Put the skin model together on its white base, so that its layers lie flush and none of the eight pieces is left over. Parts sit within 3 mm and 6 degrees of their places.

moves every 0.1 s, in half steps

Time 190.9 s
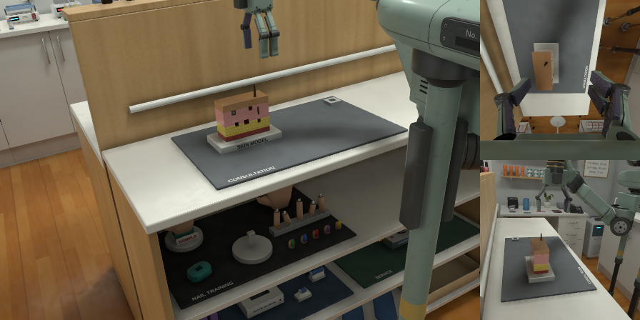C527 R505564522500600500543500410100e587540513

hold
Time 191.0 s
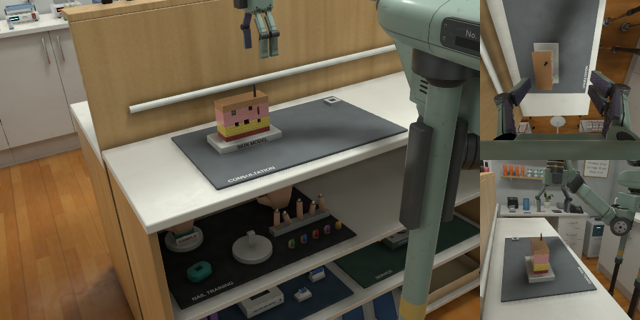C527 R505564522500600500543500410100e587540513

done
